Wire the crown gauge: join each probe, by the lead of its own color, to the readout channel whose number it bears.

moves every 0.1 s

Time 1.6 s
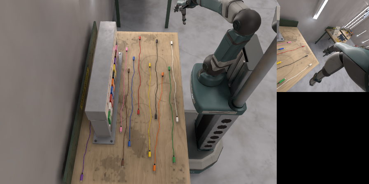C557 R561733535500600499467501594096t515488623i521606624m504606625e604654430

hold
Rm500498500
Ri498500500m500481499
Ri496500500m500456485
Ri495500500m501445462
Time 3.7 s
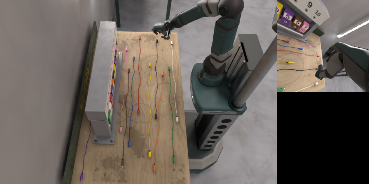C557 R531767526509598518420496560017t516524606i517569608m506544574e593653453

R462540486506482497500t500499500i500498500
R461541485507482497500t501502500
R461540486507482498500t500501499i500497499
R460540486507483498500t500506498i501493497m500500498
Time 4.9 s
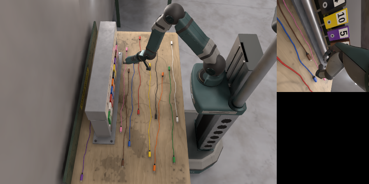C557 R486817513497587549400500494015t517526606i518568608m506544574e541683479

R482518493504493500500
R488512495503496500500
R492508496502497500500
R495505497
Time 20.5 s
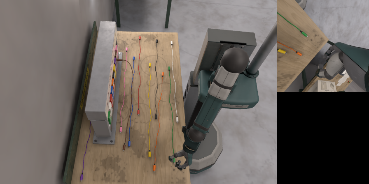C557 R542793332422558476562568461013t518527606i517567608m506544574e587666392

B500500516
R499500500 B500500508
B497500501
B489500494
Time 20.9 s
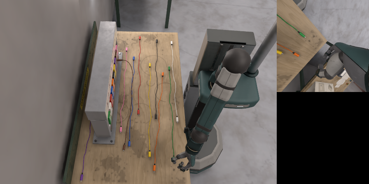C557 R544793331422558475563568462013t518527606i517567608m506544574e589666391

B478500487
B466501479
R500499502 B456501473
B447501470
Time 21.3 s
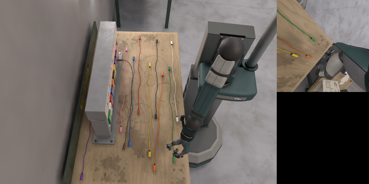C557 R539793351421558480560568458013t518527606i517567608m506544574e588666406

B440502466
B435502461
B433503461
B433502462
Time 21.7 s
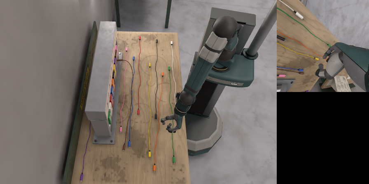C557 R533793388419558489555568452013t518527606i517567608m506544574e588666435

R500500500 B435502463
B438502465
B445502467
B453501473
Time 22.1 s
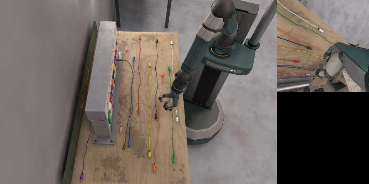C557 R531793418418558496550568447013t518527606i517567608m506544574e591666464

B462501479
B473501485
R500500499 B485501492
hold
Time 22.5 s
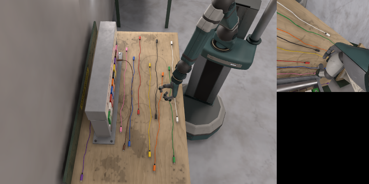C557 R532793434418558500548568444013t518527606i517567608m506544574e594666477

hold
hold
hold
hold
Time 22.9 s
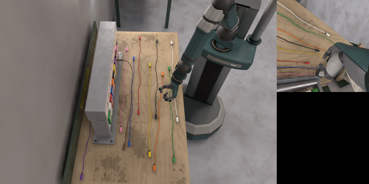C557 R532793434418558500548568445013t518527606i517567608m506544574e594666477

hold
R497501498498504499500 B500500500
R494503497496508498500
R490505495494512497500
